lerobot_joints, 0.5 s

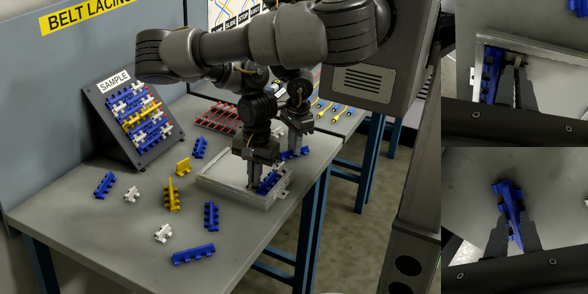R joints 73 5 -126 119 -65 -33 -34, 281 -97 26, 0 0 -100, 83 -56 0, 18. L joints 76 12 -124 127 -68 -33 113, 287 141 57, 0 0 -100, 100 0 0, 5. Torso joints 905. Base. Camera -181 1057 815, 44 -71 -54, -85 -53 0
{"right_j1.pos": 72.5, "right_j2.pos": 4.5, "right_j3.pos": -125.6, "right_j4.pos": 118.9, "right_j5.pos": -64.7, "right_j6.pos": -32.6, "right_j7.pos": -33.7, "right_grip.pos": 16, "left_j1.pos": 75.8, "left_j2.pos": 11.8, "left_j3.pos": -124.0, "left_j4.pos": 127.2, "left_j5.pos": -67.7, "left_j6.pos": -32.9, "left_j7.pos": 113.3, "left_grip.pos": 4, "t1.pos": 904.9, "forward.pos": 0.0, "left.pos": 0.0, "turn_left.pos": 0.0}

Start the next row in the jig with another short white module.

{"right_j1.pos": 72.6, "right_j2.pos": 4.6, "right_j3.pos": -125.6, "right_j4.pos": 119.2, "right_j5.pos": -64.8, "right_j6.pos": -32.7, "right_j7.pos": -33.5, "right_grip.pos": 0, "left_j1.pos": 75.8, "left_j2.pos": 11.8, "left_j3.pos": -123.9, "left_j4.pos": 127.2, "left_j5.pos": -67.7, "left_j6.pos": -32.9, "left_j7.pos": 113.3, "left_grip.pos": 16, "t1.pos": 904.8, "forward.pos": 0.0, "left.pos": 0.0, "turn_left.pos": 0.0}
